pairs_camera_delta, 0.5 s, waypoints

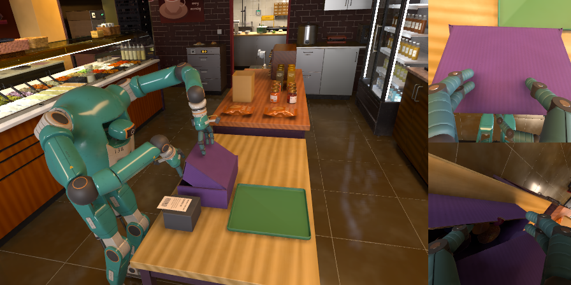R -137 106 1269, 28 43 86, -29 -82 50, 85, tips 0 -52 146, 12 50 147, -12 50 147. L -32 17 1249, 18 90 40, -24 44 -87, 85, tips 0 52 145, 12 -50 147, -12 -50 147. Base. Camera 751, -4 -90 -43

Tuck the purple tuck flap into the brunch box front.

R: position x=+1 y=-1 z=+0 rotation rx=-0.1 ry=-0.2 rz=+0.0 grip=-1 thumb thumb_x=+0 thumb_y=+1 thumb_z=-1 index index_x=+0 index_y=+0 index_z=+0 middle middle_x=+0 middle_y=+0 middle_z=+0 | L: position x=-9 y=+10 z=+7 rotation rx=+0.2 ry=-0.3 rz=+0.6 grip=+1 thumb thumb_x=+0 thumb_y=+0 thumb_z=+0 index index_x=+0 index_y=+0 index_z=+0 middle middle_x=+0 middle_y=+0 middle_z=+0 | base forward=+0 left=+0 turn_left=+0.0
